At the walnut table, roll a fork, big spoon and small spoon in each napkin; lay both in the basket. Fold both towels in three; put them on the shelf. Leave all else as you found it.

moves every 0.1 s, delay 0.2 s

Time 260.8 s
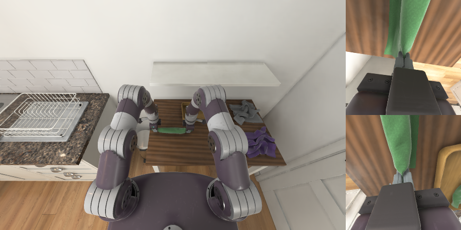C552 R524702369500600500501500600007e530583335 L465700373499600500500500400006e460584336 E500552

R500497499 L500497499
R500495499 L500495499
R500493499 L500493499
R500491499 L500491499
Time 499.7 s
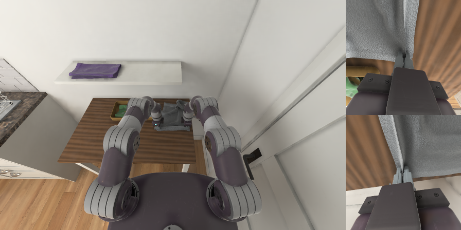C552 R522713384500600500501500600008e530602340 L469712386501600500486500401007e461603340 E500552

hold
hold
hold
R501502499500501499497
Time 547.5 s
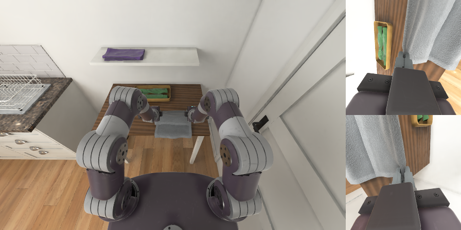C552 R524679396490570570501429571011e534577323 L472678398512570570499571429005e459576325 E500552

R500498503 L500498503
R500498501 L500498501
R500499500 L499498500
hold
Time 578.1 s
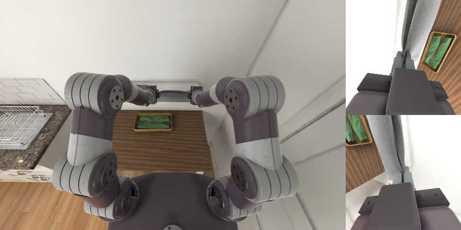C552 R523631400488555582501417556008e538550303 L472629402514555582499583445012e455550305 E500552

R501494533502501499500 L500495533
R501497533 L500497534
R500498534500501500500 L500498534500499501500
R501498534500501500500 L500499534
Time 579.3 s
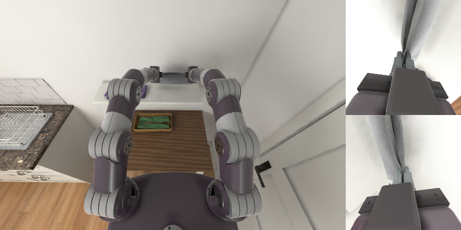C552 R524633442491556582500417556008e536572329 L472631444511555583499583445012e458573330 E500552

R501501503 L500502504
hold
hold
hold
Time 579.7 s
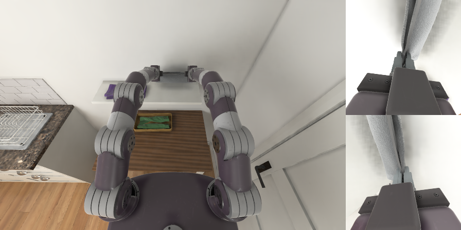C552 R524635447491556583500417556008e536578333 L472633449511555583499583444012e458580335 E500552

hold
R500501499 L500502498
R500504498 L500504497
R500508496500500500500 L500507495499500500500
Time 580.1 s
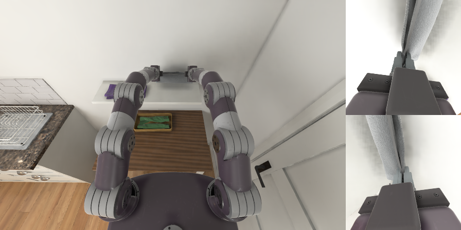C552 R524635447491556583500417556008e536578333 L472633449511555583499583444012e458581335 E500552

R500510495 L500510494
R500512494499501500500 L500513492499500500500
R500513492 L500513491
R500513490 L499512489499500500500
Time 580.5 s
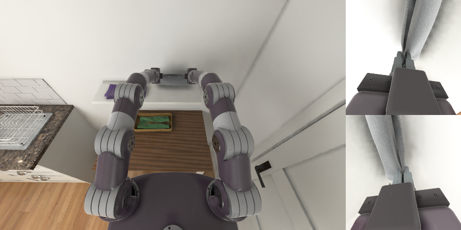C552 R524639446491556582501417556008e536579333 L472638448511556582499582443012e458581335 E500552

R500512488500500500500 L499512488
R500510486 L500511486499500500500
R500510485499500500500 L500510485
R500510486 L500510485499500500500
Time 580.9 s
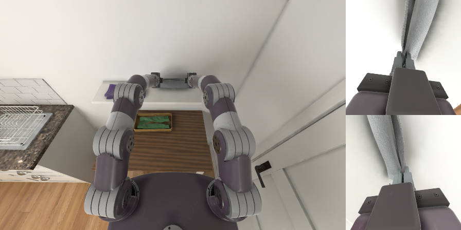C552 R524645442491557582501418557008e536579333 L472644444511558581499582442012e458580334 E500552

R500511486 L500510486
R500510485499500499500 L500511485499500500500
R500509485 L500510485
R500510485499500500500 L499510484499500500500
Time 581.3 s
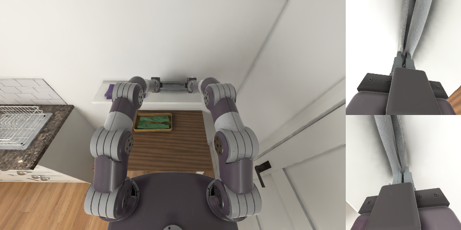C552 R524650436491558581501419558008e536578331 L472649438511558580499581441012e458578333 E500552

R499510485 L500509484499500500500
R499510484499500500500 L500509484498500500500
R500509485499500500500 L500508485
R500508486498500500500 L500509486499500500500
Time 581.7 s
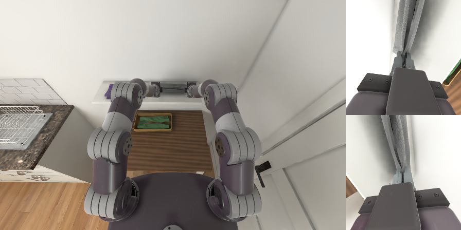C552 R524655430491559580501420560008e535577329 L472653432511560580499580440012e458577331 E500552

R500507487 L500507488499500500500
R500505491 L500505490
R500504493499500500500 L500503493499500500500
L500501496
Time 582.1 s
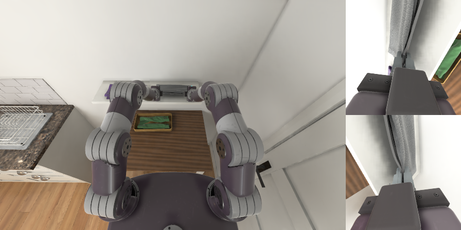C552 R524659424491561579501421561008e535576328 L472657427511561578499579439012e458576330 E500552

hold
hold
hold
R500499497 L500499497
R500500496 L500500496
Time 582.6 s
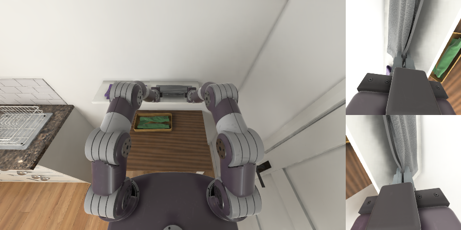C552 R523659424491561579501421562008e535576328 L472658425511562578499579438012e458575329 E500552

R500501495501499501500 L500500493501500499500
R500502493e501498503 L500501491e499500499
R500501493 L500501491502501500500
R500500495501500500510 L500499493502501500510
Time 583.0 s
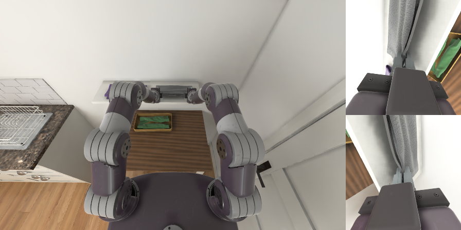C552 R524660422490560579501421561008e535576327 L472658424511561579500579439012e458575329 E500552

R500498497 L499499496501500500506
R500495500501500500514 L499497499501500500511
R500494501 L500495501
R500496500501499500504 L500494500501500500514
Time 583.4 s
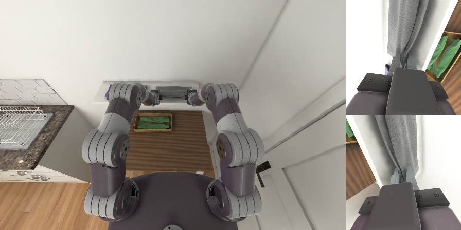C552 R524660421490559580501420560030e535575328 L472659422512559580499580441019e458575328 E500552

R500495497 L500497495
R500496491 L500498490
R499496487501500500500 L500497486
R499497484 L500497484501500499500
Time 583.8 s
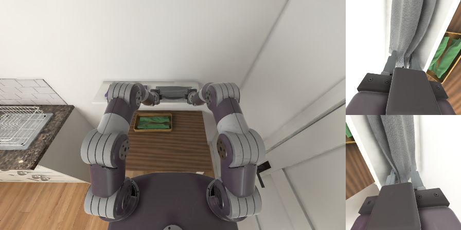C552 R524659421489559580500419559036e536574327 L472658421512558581499581442037e458574327 E500552

R500498484501500501500 L500498484
R500499484501500501505 L500498485501500500504
R500499483 L500498483500501500500
R500496481500499500509 L500496481500501500512
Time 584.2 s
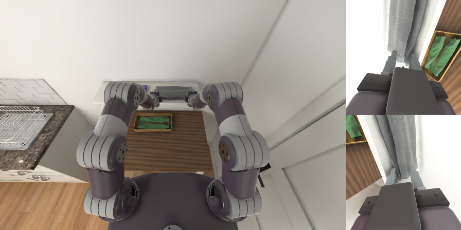C552 R524658415489557581501418558037e536571325 L472657415512557581500582442037e458571325 E500552

R500494475 L500493476
R500491470500499500509 L500491470500501499510
R499490467 L500490466
R499490467500500501507 L500490467500501499507
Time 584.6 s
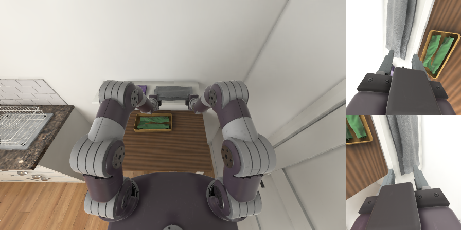C552 R523656403488557581500418558060e536565318 L471655404514557581499582443060e457565318 E500552

R500492470500499501500 L500491470
R500493475500499501503 L500492474500500500503
R500495481 L500495481500500500500
R499496487 L500496488
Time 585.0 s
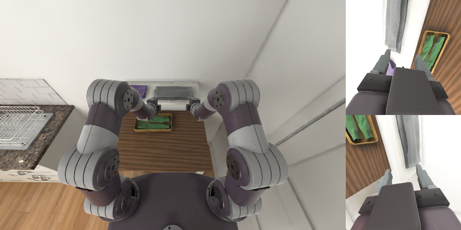C552 R523653393487557581500418557070e536560313 L471651393515556581500582443070e457560313 E500552

R499498493 L500497494
L500499497
R500499499
hold
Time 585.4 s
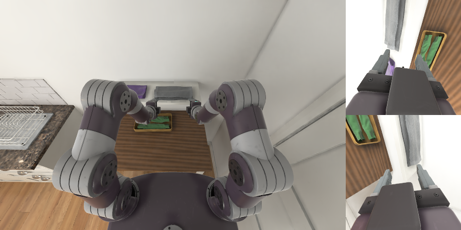C552 R523652388486557581501418557070e536558309 L471650389515556581500582443070e457557308 E500552

R500499498500500500503 L500499498500500500503
R500500496 L500501496
R500502493500500500505 L500502493499500500507
R500505489499499500500 L500505489
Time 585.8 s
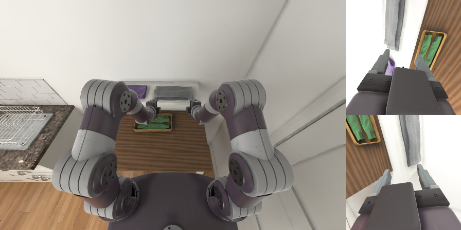C552 R523652388486557581501418558073e536557308 L471650388515557581500582443073e457557308 E500552

R500508485498499500508 L500507485499501500507
R500509482498500500500 L501509482498501500500
R500509481498500500506 L500510481498500500506
R500510482 L500510481498500500500
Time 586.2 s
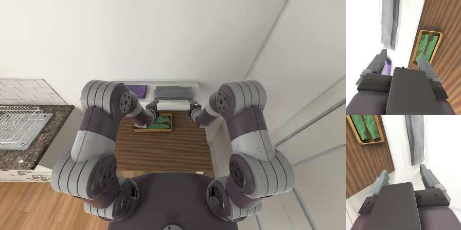C552 R523655383486558580500419559086e536558308 L471653383515558580499581441085e457557308 E500552

R500508484499500500500 L500508484498500499500
R500506488 L500506488
R499504492499500500500 L500504491499500500500
hold
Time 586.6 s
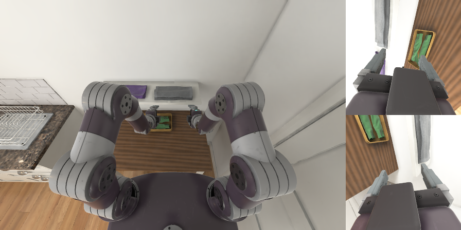C552 R523659376486560579500421561092e536559307 L471658377516560578500579439091e457558307 E500552

R500500498
hold
hold
hold
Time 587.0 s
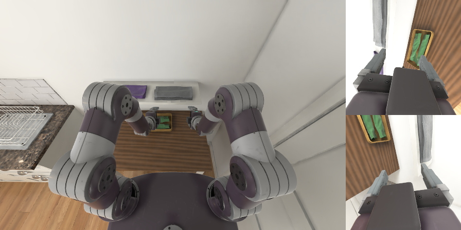C552 R523660375486561578500421561092e535559307 L471658375516561578500579438091e458558307 E500552

hold
hold
hold
hold
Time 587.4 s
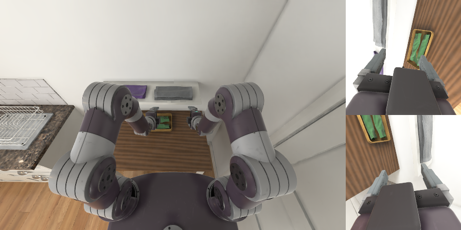C552 R523660375486561578500421561092e535559307 L471658375516561578500579438091e458558307 E500552

hold
hold
hold
hold
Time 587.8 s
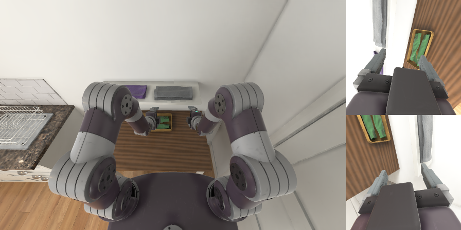C552 R523660375486561578500421561092e535559307 L471658375516561578500579438091e458558307 E500552

done
